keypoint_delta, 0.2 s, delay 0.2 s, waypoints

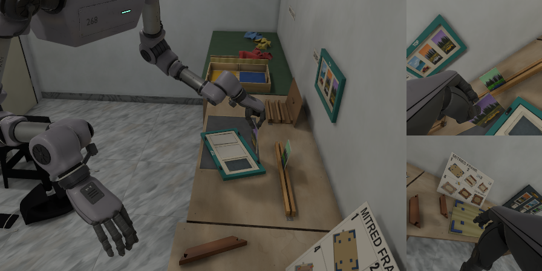R -203 577 529, 0 100 0, 86 0 -52, 96, tips 15 -12 123, 26 105 124, 5 106 125, -16 106 122, -40 102 103. L 210 683 1176, 9 100 4, -99 9 -5, 0, tips 15 -40 124, 21 -54 125, 5 -53 125, -12 -42 56, -27 -39 51. Base. Camera 849, 0 53 85, 100 0 0

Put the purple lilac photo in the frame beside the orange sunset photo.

R500500500500500500500500500t500500500 L433500457543495505541487510t502486495i499506498m500505497r500499500l500499500 B500500500
